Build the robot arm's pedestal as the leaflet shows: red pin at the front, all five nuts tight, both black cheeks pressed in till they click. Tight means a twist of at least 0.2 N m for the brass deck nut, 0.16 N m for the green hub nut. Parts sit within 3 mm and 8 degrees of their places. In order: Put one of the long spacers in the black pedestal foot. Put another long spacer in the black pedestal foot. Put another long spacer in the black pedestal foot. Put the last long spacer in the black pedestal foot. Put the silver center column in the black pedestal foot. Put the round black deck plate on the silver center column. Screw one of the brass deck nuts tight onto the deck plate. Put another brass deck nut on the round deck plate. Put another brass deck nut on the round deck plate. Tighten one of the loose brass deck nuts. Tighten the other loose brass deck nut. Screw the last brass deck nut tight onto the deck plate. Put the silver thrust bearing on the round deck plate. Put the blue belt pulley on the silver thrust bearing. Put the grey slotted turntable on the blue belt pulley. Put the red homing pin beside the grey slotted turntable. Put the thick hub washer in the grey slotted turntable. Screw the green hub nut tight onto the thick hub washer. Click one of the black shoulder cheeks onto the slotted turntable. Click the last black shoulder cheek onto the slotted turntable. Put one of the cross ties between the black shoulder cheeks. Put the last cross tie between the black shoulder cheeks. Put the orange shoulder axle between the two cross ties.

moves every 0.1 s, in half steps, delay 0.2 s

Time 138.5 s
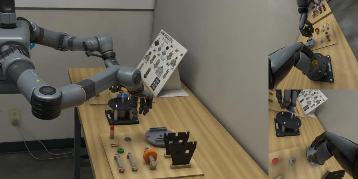C523 R516682624501600499559501581030t517524624i526569625m506570625r487540567e438637542 L488676674502600497432503573017t517471624i525438625m506438624r486457557e416653761

L513532466500488500500
L508554478500494500500
L502552490
L500536497
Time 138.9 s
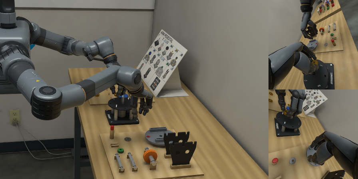C523 R516682624501600499559501581030t517524624i526569625m506570625r487540567e438637542 L491682666502600498425503567017t517471624i525438625m506438625r486457557e421657755

L498520501
hold
hold
hold
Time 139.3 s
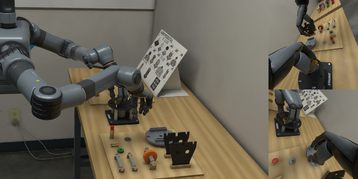C523 R516682624501600499559501581030t517524624i526569625m506570625r487540567e438637542 L491687666502600498425503566017t517471624i525438625m506438625r486457557e420659754

hold
L500504500497498500500
L498508501496498501500
L498510501497500503500
L500510503
L500510500
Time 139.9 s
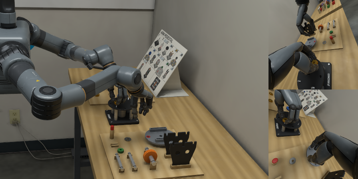C523 R516682624501600499559501581030t517524624i526569625m506570625r487540567e438637542 L491688666502600496425504566017t517471624i525438625m506438625r486457557e419660755

L500510500
L499508498
L500506500
hold
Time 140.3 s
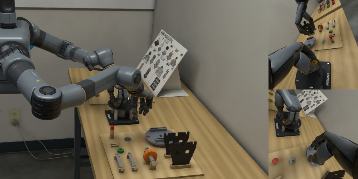C523 R516682624501600499559501581030t517524624i526569625m506570625r487540567e438637542 L491690666501600495425504566017t517471624i525438625m506438625r486457557e418661755

Lt501491498m500505498
Lt500492499i500504499m500504499
hold
Lt500494499i500503499m500503499
Lt500498499i500501499m500501499
L500500500t500500499i500499500m500500499
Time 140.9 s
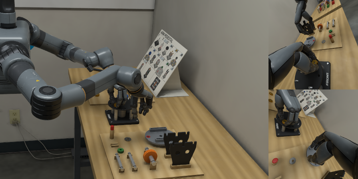C523 R516682624501600499559501581030t517524624i526569625m506570625r487540567e438637542 L491691666501600496425504566019t517473624i525437625m506437624r486457557e418661754

Lt500501500i500499500m500499500
Lt500502500i500498500m500498500
L505502496504500502500t500502500i500497500m500497500
L513506494510500502500t500505500i501493500m500493500r500501502
L525504495r500501505
L533502499m500496500r500501505
L535500492500500500500t500499499i500499500r500501505
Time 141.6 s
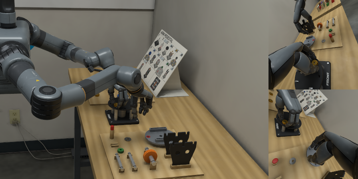C523 R516682624501600499559501581030t517524624i526569625m506570625r487540567e438637542 L493691665500600500425500566030t517478624i525432625m506432625r487458558e421660752

L532498482t501495499r500501505
L522500464t502492499r500501505
L509498451t503490499e524496470
L479498452t505490499e512500483
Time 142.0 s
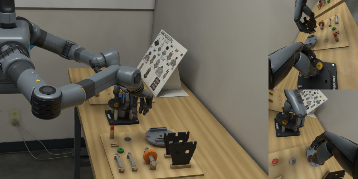C523 R516682624501600498559501581030t517524624i526569625m506570625r487540567e438637542 L500692664500600500425500566038t514484624i526430625m506430625r487459564e426659747

L454498468t506495500
L453500505t501499500
L467498535t500502501
L490500544t499502501
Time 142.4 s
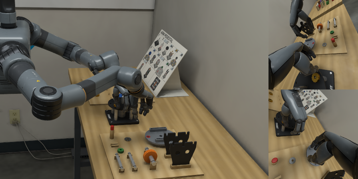C523 R516682623501600499559500581030t517524624i526569625m506570625r487540567e438637542 L494691655500600500425500566028t518474623i526430625m506430625r487460567e425660747

R501500502 L509502539
L524502529t497502500
L534502519t495500500
L538500503t494496499
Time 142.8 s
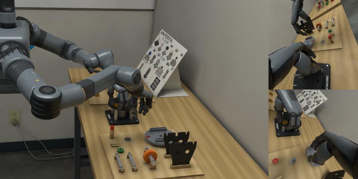C523 R516682624501600499559500581030t517524624i526569625m506570625r487540567e438637542 L492691664500600500425500566032t521479624i526430625m506430625r487460567e422659752

R503502500 L535500482t496493499
L525500461t498491499
R499500496 L511498450t501492499
L482498455t504494499
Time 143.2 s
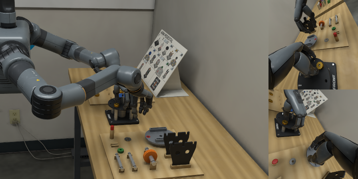C523 R516682624501600499559501581030t517524624i526569625m506570625r487540567e438637542 L499692664500600500425500566033t513480624i526430625m506430625r487460567e426658748

L457498473t504498500
L454500507t503502500
L468500534t501503501
L490500542
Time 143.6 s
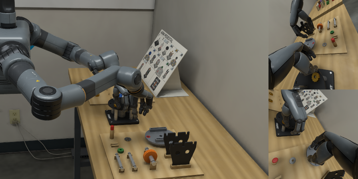C523 R516682623501600499559501581030t517524624i526569625m506570625r487540567e438637542 L496691656500600500425500566027t515473623i526430625m506430625r487460567e427660745

L510500538
L524500529t497503500
L535502521t495501500
L539502504t495496499
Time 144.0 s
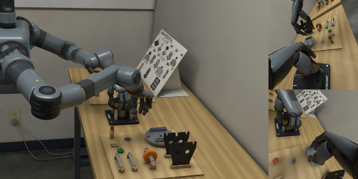C523 R516682623501600499559500581030t517524624i526569625m506570625r487540567e438637542 L492691663500600500425500566033t521479624i526430625m506430625r487460567e422660752

L536500484t496493499
L525500464t499491499
L511498450t502491499
L482498455t503494499
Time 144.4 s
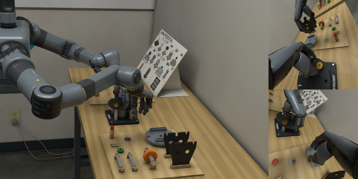C523 R516682624501600499559501581030t517524624i526569625m506570625r487540567e438637542 L499692664500600500425500566034t513480624i526430625m506430625r487460567e426659748

L457498473t503497500
L455498505t502501500e480504524
L468500534t501503501
L490500542
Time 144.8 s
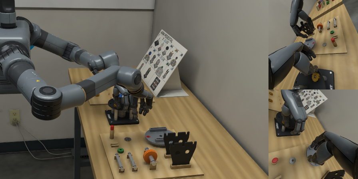C523 R516682623501600499559501581030t517524624i526569625m506570625r487540567e438637542 L494691656500600500425500566027t516473623i526430625m506430625r487460567e425660747

L510502538
L525502531t497504500
L535502523t495501500
L538500505t495497499
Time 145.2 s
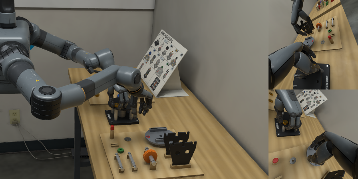C523 R516682623501600499559500581030t517524624i526569625m506570625r487540567e438637542 L492691663500600500425500566032t521479624i526430625m506430625r487460567e422659752

L536500484t496493499
L527498463t498492499
L517498451t501491499
L507498464t503494500
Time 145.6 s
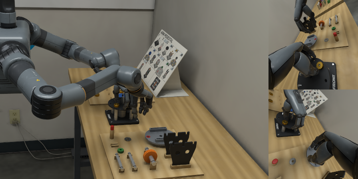C523 R516682624501600498559501581030t517524624i526569625m506570625r487540567e438637542 L499692664500600500425500566035t513481624i526430625m506430625r487460567e426658748

Lt503498500
Lt502501500
Lt501503500
hold
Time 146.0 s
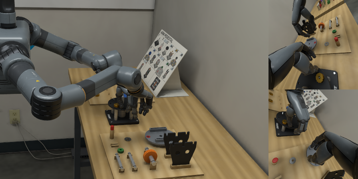C523 R516682624501600499559501581030t517524624i526569625m506570625r487540567e438637542 L501691657500600500425500566028t516474623i526430625m506430625r487460567e428658745

hold
L476500489
L455500485
L454500507
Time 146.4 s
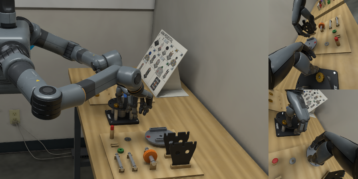C523 R516682624501600499559501581030t517524624i526569625m506570625r487540567e438637542 L500691657500600500425500566030t516477623i526430625m506430625r487460567e427659745

L466498531
L489500540
L510502538501500502500
L526500528
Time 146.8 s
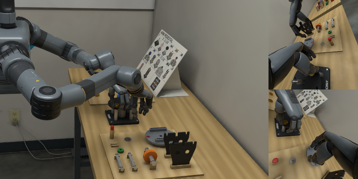C523 R516682624501600499559501581030t517524624i526569625m506570625r487540567e438637542 L491691660501600500425500566030t517476623i526430625m506430625r487460567e422660750

L535500521
L538500503t496495500
L533500484t498491499
L525500464t500490499
